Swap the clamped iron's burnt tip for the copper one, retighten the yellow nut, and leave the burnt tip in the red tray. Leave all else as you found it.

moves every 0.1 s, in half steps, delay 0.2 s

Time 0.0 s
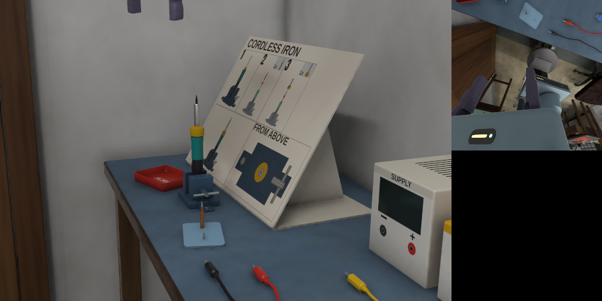C515 R480505449500599514574509434072e424431389

hold
R502504510504502498500
R507508526512506492496
R512518551522512489500
R517528573533518485500
R522536591533522487500
R522540599524524493495e501532570
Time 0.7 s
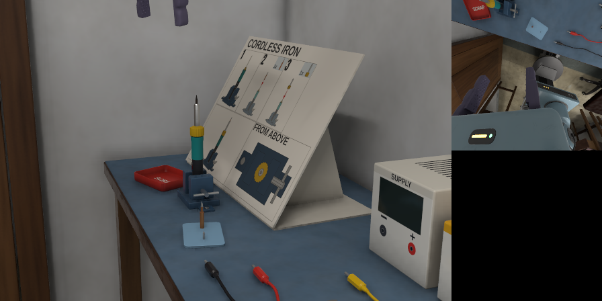C515 R482508457506597525570513430068e424431390

R522542595506524500500e492550602
R518542589488522510500e495572622
R515540579473520517500e505586622
R512540561467518519500e518596611
R508552550465518519497e522606603
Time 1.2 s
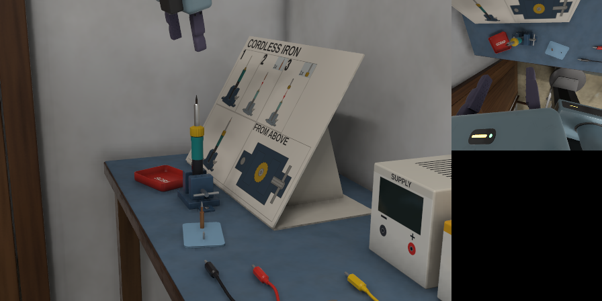C515 R487519482512595528554517418063e424443412

R506576542467522517500e520618599
R505590530478516511500e507610582
R499592514490500506500e488588560
R500578502496486502500e482560537
R500564500500480500500
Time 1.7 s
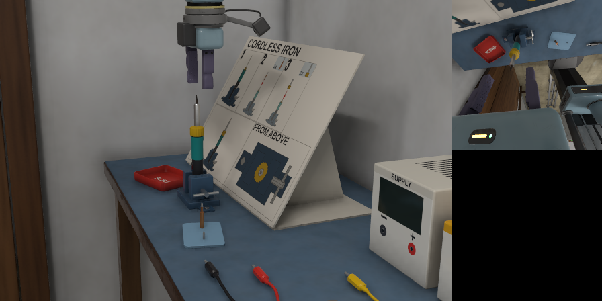C515 R490537493500600501539501408060e428471439

R500544500500482498500
R500520498
hold
hold
R500500500
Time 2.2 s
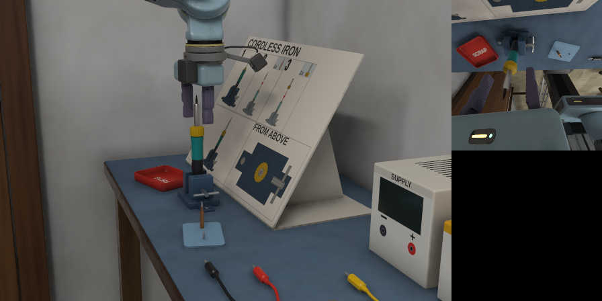C515 R489549493500600500550499413060e426480445

R498502502502500500491
R494508508
R489514516500500502478
R489522518
R492524512
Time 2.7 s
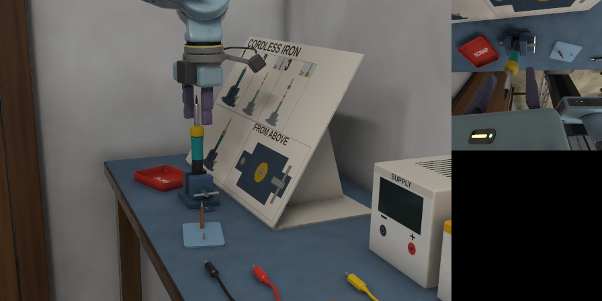C515 R488551495500600500550500413041e426482446

R494516506
hold
hold
hold
R500500502500500498491
R500502504500500498462
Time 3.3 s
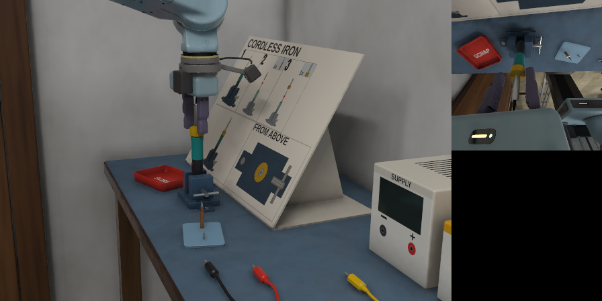C515 R487554496499600500550500413038e425484447

hold
R500500502
hold
hold
hold
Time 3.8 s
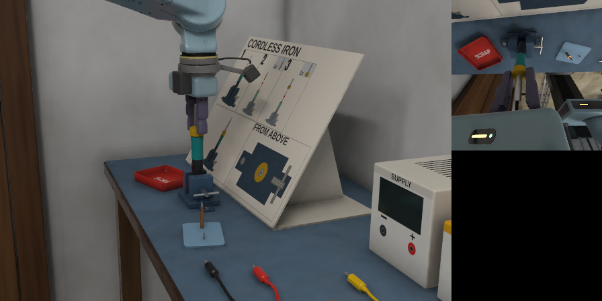C515 R487554497500600500550500413023e425484447

R502500500500496500500
R504498502500466500500
R506498504500432500500
R506498506500406502500
R506498508498390502500
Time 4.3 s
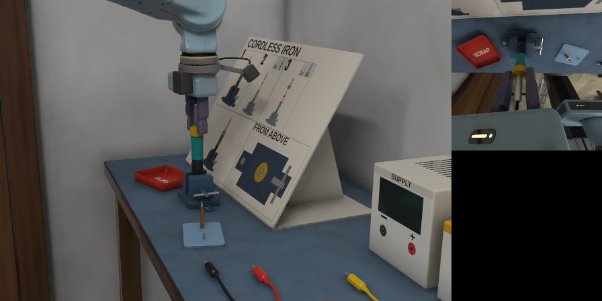C515 R487554497500600500558500419022e426484447

R504500510498384500500
R502500510500384502500
R498500510500382502500
R496500510500380502500
R494500508498380502500
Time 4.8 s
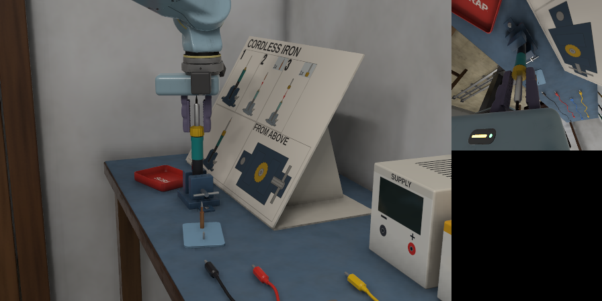C515 R488554500500600500600500506022e435480443

R492500506498382502500
R492500504500384502500
R490500502500382502500
R490500500498380502500
R490500498498384500500
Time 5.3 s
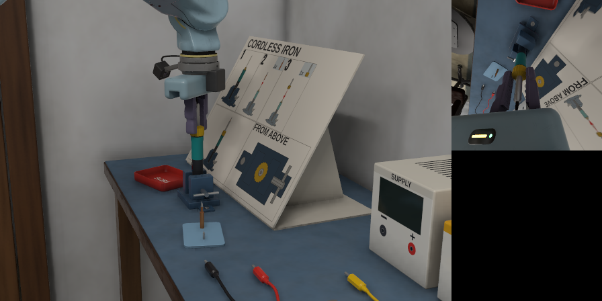C515 R486554502500600501538499592022e442477439

R492500496500386500500
R492500494500386500500
R494502492500386500500
R494502492500386500500
R496502492500388500500
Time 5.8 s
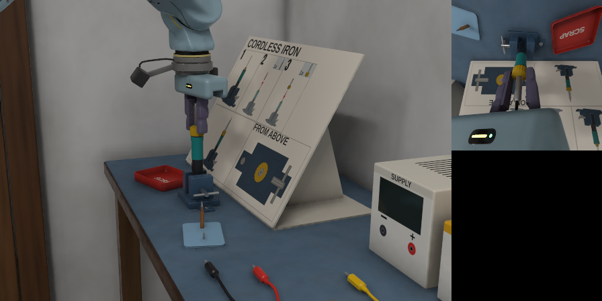C515 R483554502500600500435500576022e448474435

R498502490500388502500
R500502490500388502500
R502502490500388502500
R504502492500390502500e521500487
R506502494500390502500e521502487
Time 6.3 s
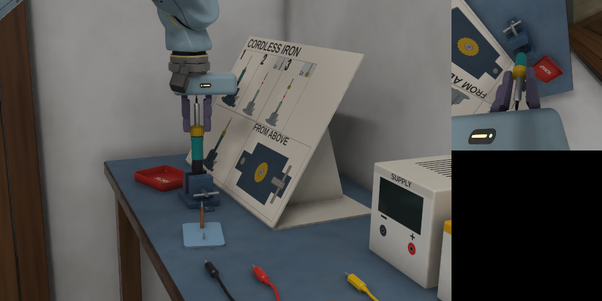C515 R483554499500600500402500480022e455472430

R506502494500392502500
R508502496500396502500
R508502498500396502500
R508502500500396502500
R508502502500398502500
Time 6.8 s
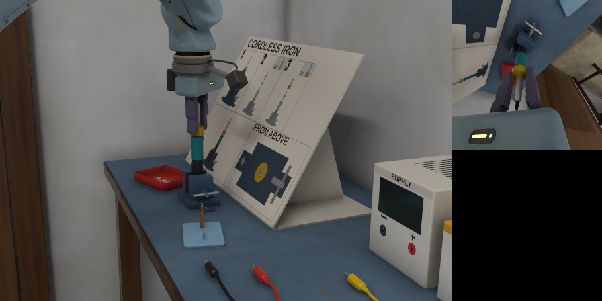C515 R485554497501600500475500403022e463473425

R506502502500402502500
R506502502500416502500
R502502502500444502500
hold
hold
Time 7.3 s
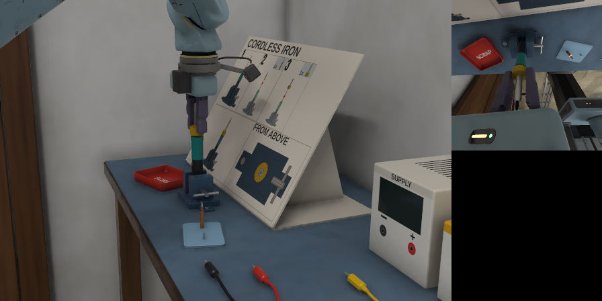C515 R487554497501600501554500416022e467475423

hold
R500500498
R500500498500500502511
hold
hold
hold
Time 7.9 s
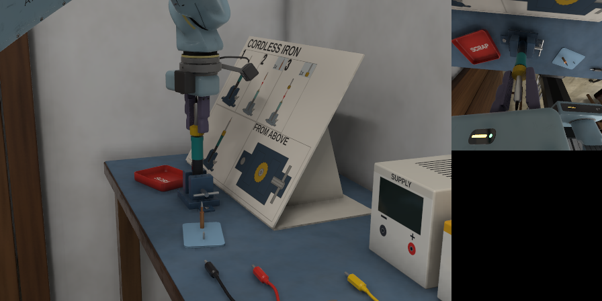C515 R488554497500600501562500421029e468476423

R500498500498506500500
R500498496498536500500
R496500492500568500500
R492500492500588498500
R488500496500598498500
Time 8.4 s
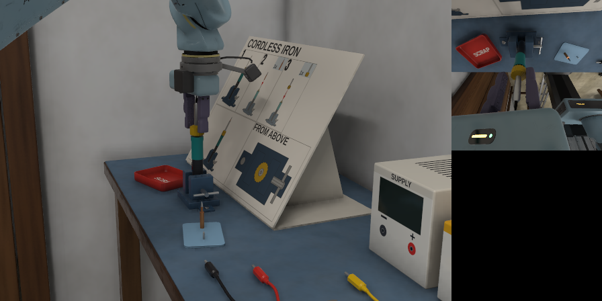C515 R487553496500600500539500408033e467475423

R484502499500602500500
R486500501500602500500
R488500506498604500500
R488500510498606498500
R490500510500608498500
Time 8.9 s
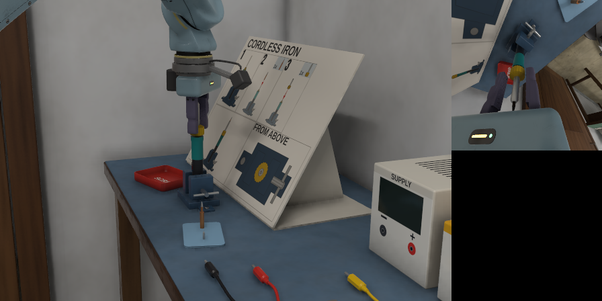C515 R484554496500600500448500415033e460471426

R492500512500608498500
R495500514500610500500
R497500516500612500500
R501500514500614498500
R503500514498612498500
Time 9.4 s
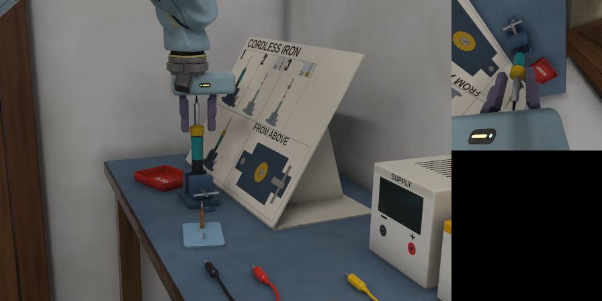C515 R482554499500600500400500492033e454471430

R505502514498614500500
R510502512500614500500
R512500510500616498500
R514500507500616498500
R516502505500616500500
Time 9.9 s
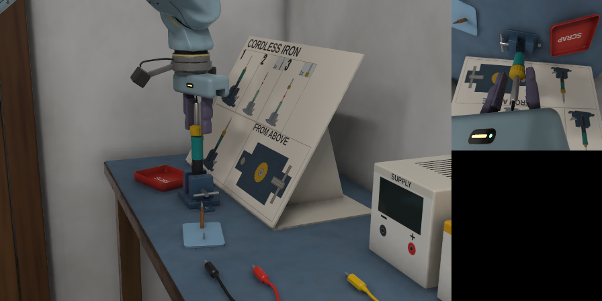C515 R484554503500600500445500584033e447475436

R516500499500618500500
R516500497500618498500
R514500493500618498500
R512500490500618500500
R509500486502620500500
